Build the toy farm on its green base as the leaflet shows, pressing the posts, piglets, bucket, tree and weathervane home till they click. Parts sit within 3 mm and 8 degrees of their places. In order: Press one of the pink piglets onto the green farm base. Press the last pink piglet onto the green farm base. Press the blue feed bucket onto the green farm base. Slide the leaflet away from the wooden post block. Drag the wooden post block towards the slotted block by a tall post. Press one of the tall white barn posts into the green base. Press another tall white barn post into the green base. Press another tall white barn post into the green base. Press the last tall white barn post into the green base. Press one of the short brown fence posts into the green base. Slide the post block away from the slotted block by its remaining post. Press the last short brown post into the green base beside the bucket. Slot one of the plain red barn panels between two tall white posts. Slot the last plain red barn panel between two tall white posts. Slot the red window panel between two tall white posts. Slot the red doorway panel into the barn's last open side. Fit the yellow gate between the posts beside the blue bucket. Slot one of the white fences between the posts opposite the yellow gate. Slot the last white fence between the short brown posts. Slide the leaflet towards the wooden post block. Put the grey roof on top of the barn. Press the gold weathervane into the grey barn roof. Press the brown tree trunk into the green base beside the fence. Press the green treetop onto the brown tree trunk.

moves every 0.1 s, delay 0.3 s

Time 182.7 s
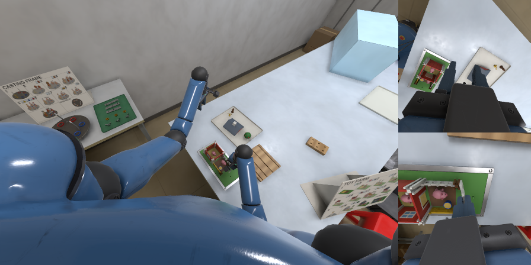C558 R554704313501600500568499427003e558654233 L508653393505599511554488583037e477627318

hold
hold
R500505500
R500511501
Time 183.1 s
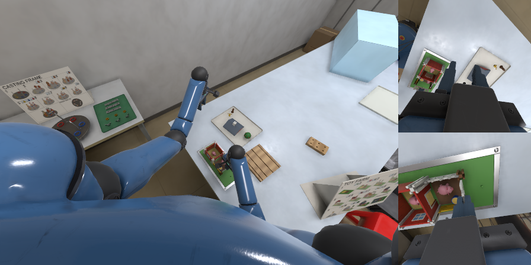C558 R548705313500600500555500417003e558654234 L508653393505599511554488583037e477627318

R500517501
R500521500
R500519500
R500514500
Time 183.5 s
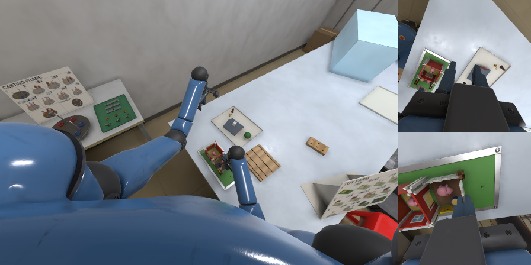C558 R548708313500600500555500417003e558654234 L508653393505599511554488583037e477627318

R500507500
hold
hold
R500500500
